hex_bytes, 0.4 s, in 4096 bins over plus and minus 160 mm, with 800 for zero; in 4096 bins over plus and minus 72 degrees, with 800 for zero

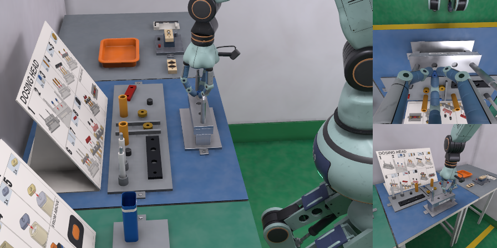R 40 710 1195, -4 100 -1, -44 -2 -90, 8, tips 0 -13 146, 10 6 146, -10 6 146. Camera 811, 0 56 83, 100 -1 0

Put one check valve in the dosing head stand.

804801878800800800FFF800800800800800800800800800
